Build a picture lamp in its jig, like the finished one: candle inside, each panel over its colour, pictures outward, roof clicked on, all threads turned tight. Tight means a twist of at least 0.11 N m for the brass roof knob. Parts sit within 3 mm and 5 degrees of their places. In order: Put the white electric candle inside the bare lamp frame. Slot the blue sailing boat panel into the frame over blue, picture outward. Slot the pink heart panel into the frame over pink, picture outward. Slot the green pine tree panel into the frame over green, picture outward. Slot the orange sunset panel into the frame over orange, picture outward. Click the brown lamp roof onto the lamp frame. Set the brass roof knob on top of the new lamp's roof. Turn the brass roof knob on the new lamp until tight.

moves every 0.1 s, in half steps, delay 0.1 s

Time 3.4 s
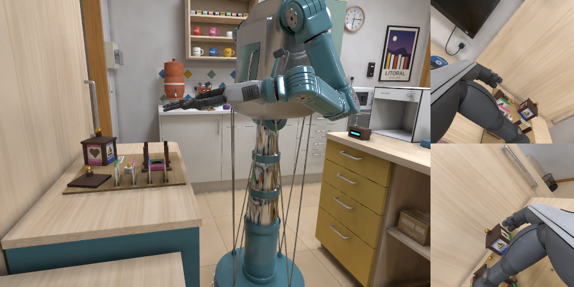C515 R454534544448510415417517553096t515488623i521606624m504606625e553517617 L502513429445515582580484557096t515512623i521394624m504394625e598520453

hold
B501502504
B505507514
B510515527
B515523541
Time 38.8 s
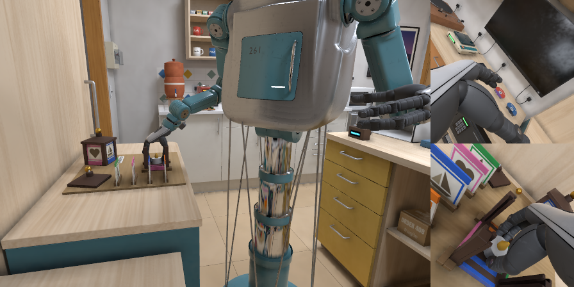C515 R440584503501600501403502477032t515522624i524569626m507569626e515511552 L564513361409515538535483592096t515512623i521394624m504394625e631520434

hold
Rt500506499m500497499
Rt500505499
Rt500504499i500498499m500498499
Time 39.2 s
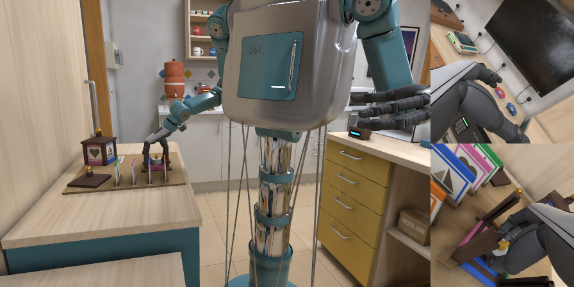C515 R440584502500600504403501477032t515522624i524569626m507569625e516512551 L564513361409515538535483592096t515512623i521394624m504394625e631520434

hold
Ri500499500
Rt500508499i500497500m500497499
Rt500504500i500498500m500498500
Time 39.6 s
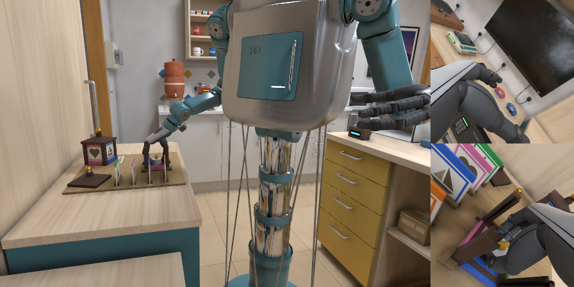C515 R440584502500600504403501477032t515522624i524569625m507569625e516512551 L564513361409515538535483592096t515512623i521394624m504394625e631520434

R500502500t500499500i500500499m500499500
Ri500501500m500501500
Rt500498500i500502500m500502500
R500490500t500498500i500503500m500503500
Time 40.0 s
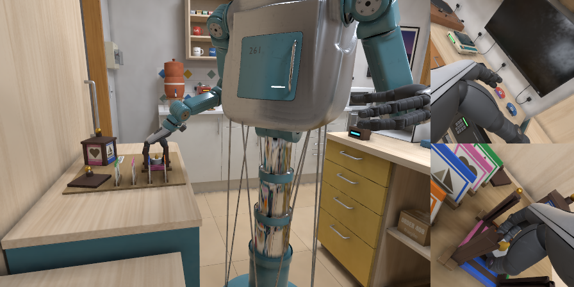C515 R440584502500600504403501477034t515520624i524569625m507570625e516512551 L564513361409515538535483592096t515512623i521394624m504394625e631520434

R500472500t500497500i500504500m500503500
R500448500t500496500i500506500m500506500
R500428500496500500500t500497500e494474532
R500426500494500501500m500504500e494472534
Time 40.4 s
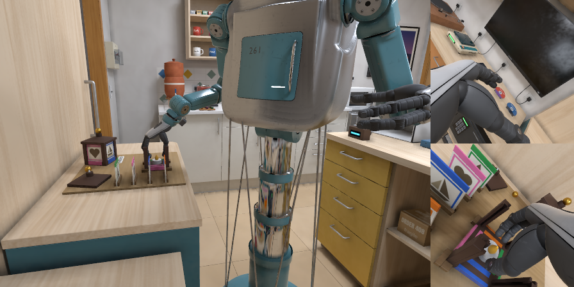C515 R440576502500600504403501477042t515517624i524575625m507575626e516511553 L564513361409515538535483592096t515512623i521394624m504394625e631520434

R500442502494500501500
R500464502
R500484500
hold
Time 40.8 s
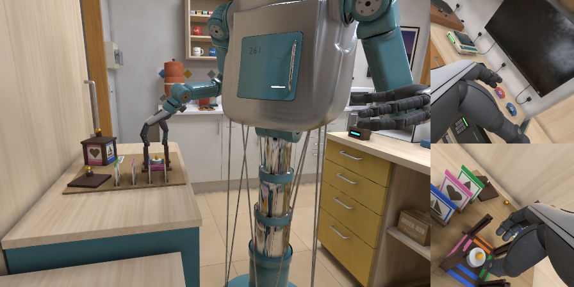C515 R440565502500600501403500477046t515516624i524577625m507577626e515506559 L564513361409515538535483592096t515512623i521394624m504394625e631520434

hold
R500500500
R500496500t500504500i500498500m500497500
R498480498t500509500i500492500m500491500
R495462493500500498500t500513500i500489500m500487500
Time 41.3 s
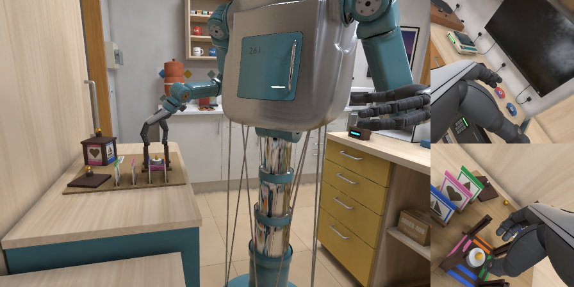C515 R440565502500600501403500477043t515518624i524576625m507576626e515506559 L564513361409515538535483592096t515512623i521394624m504394625e631520434

R484450482505498489500t500512500i500489500m500488500
R473444469510496479500t501505499i499498500m500497499
R465438454509494473500t502519494i499491498m499490496
R464438444505496470500t500502500i500497500m500499500
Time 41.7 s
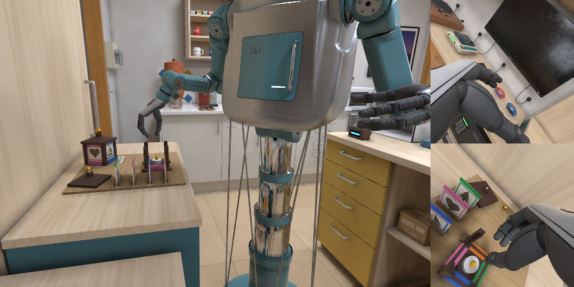C515 R435552496512599505404513475017t515532623i523565625m506563624e498507558 L564513361409515538535484592096t515512623i521394624m504394625e631520434

R474454443497500475500t501509498i499494499m500494499
R486476448486504484500t499492503i500502501m500503502
R499496456468510494500t500503499i500498499m500497499
R511512461456512501500t499494502i501502501m500503501
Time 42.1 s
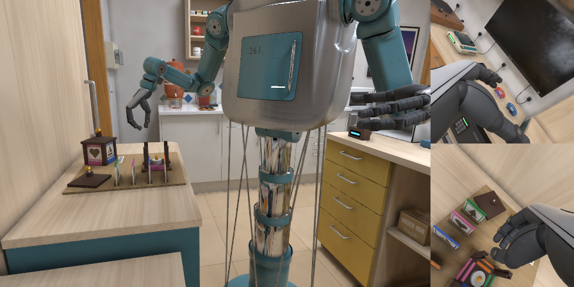C515 R432546485524597495406522475011t515535623i523561625m506560625e487511550 L563513361409515538535483592096t515512623i521394624m504394625e631520434

R518530466447514506500
R522542466445514510500
R526552471444514514500
R527558473444514514500
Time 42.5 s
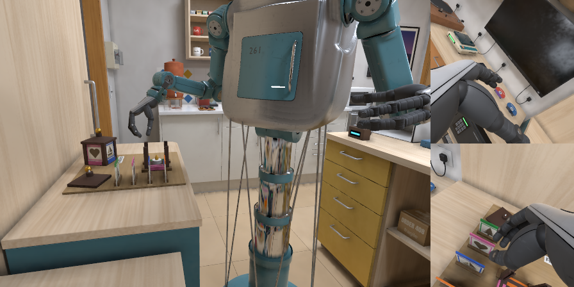C515 R436554476516588456403507478016t515532624i524563625m506562625e509515548 L564513361409515538535483592096t515512623i521394624m504394625e631520434

R525558477446512514500
R520556480452512513500
R516556484469510509500
R510556483485506504500
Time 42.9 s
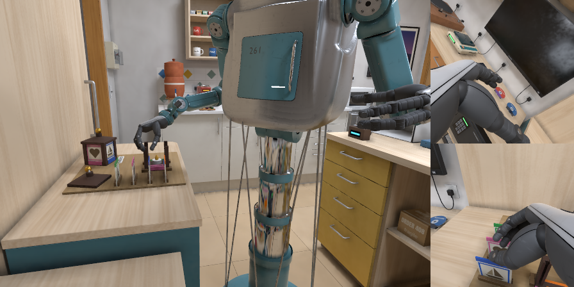C515 R440565470505570429401493487016t515531624i524563625m506562625e517513549 L564513361409515538535483592096t515512623i521394624m504394625e631520434

R506552481
R504546482
R501526490
R500510496
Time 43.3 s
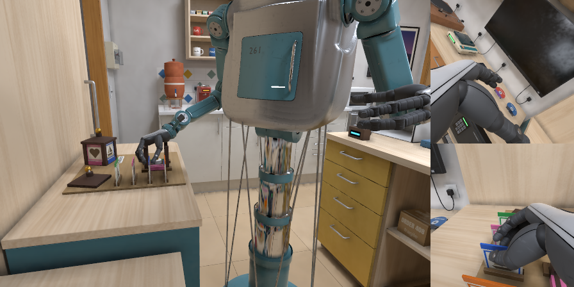C515 R441574467503569427401492488016t515531624i524563625m506562625e514515548 L564513361409515538535483592096t515512623i521394624m504394625e631520434

hold
hold
hold
Rt500506500i500495500m500495500
hold
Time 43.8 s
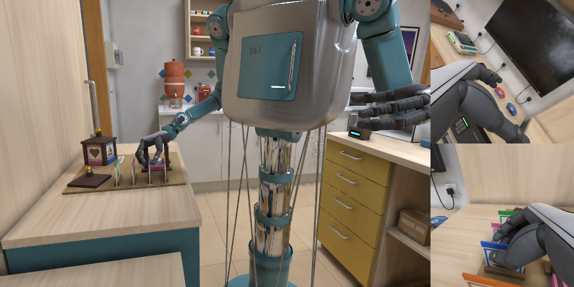C515 R441574467504569428401492488014t515532625i524562625m506562625e514515548 L564513361409515538535483592096t515512623i521394624m504394625e631520434

Rt500506500i500495500m500495500
Rt500505500i500494500m500495500
Rt500505500i500495500m500495500
Rt500505500i500494500m500495500
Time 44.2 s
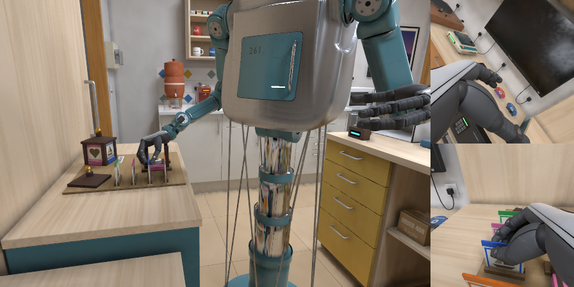C515 R441574467504569428401492488002t515538625i524556626m506556625e514515547 L564513361409515538535483592096t515512623i521394624m504394625e631520434

R500484500t501509497i499495498m500496498
R500456500t503527487i497487494m499489493
R500422500t506542474i494480489m498481487e534494500
R502396502t508545470i494478488m498479486e524484515
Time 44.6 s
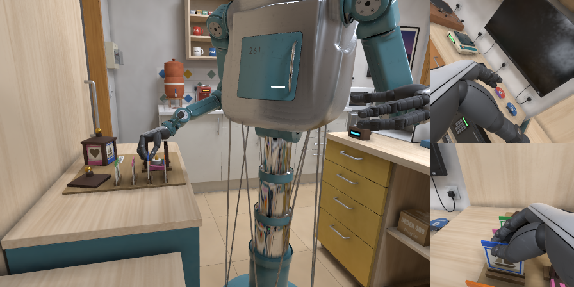C515 R441565467504569428401492487000t515542624i525553625m507554625e518515547 L564513361409515538535483592096t515512623i521394624m504394625e631520434

R501394506i493478488m497478486e516482520
R503414510t508543471m498478486
R506440521502498500500i494477488
R508466533504498502500
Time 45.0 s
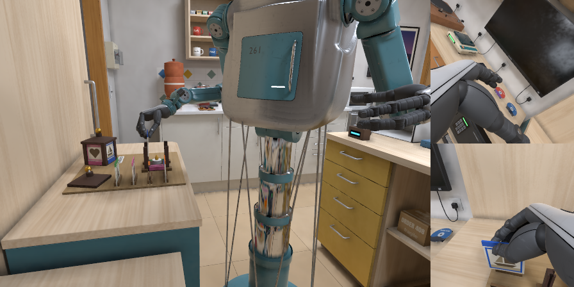C515 R442547469504570428401492487000t514542624i524553625m506554625e522511551 L564513361409515538535483592096t515512623i521394624m504394625e631520434

R514484554506500503500
R521492579508500503500
R525494599510498503500
R528496608512498503500
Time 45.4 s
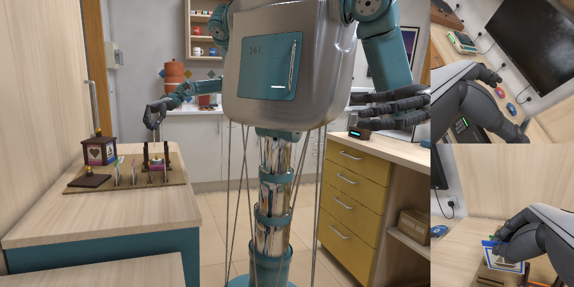C515 R445545482503573432401491486000t514543624i524553625m506554625e524503559 L564513361409515538535483592096t515512623i521394624m504394625e631520434

R525502597512500501500e520410551
R520506575508500501500e543462507
R511506546506500501500e544496487
R506502519e523502491
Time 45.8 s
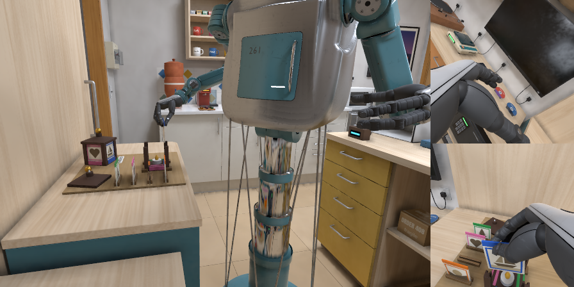C515 R450545501502578437401491485000t514543624i524553625m506554625e531485569 L564513361409515538535483592096t515512623i521394624m504394625e631520434

Re506502497
hold
hold
R502506496498504500500
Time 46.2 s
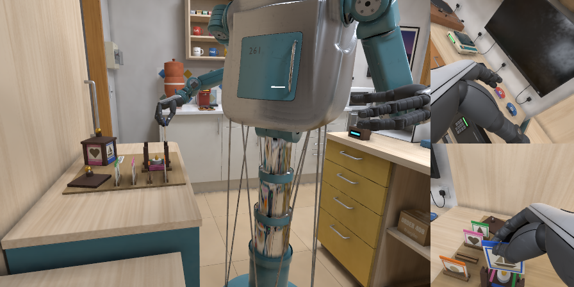C515 R450545502502578438402491485000t514543624i524553625m506554625e532486569 L564513361409515538535483592096t515512623i521394624m504394625e631520434

R502514496496508498500
R502518498
R500518500
R500516500
